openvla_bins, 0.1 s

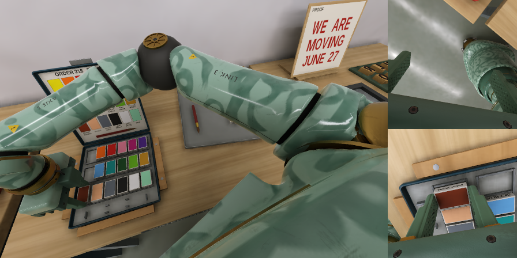R -289 167 377, 1 61 79, -28 -76 58, 43. L -450 271 93, 0 61 80, 78 -50 38, 110. Base. Head -39 53. Camera 431, 0 -61 -80

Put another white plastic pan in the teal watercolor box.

128 129 130 128 128 128 69 128 128 128 128 128 128 255 128 128 128 128 128
